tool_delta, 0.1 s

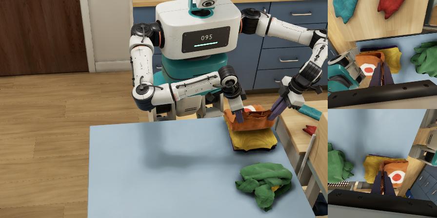R 323 1090 1193, 32 93 17, -12 -14 98, 8. L 451 1090 1208, -35 93 9, 11 14 -98, 8. Base. Camera 2037, 1 66 75, 100 -2 0

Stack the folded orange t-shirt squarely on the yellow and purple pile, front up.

R503487509500500500497 L503512509500500500499
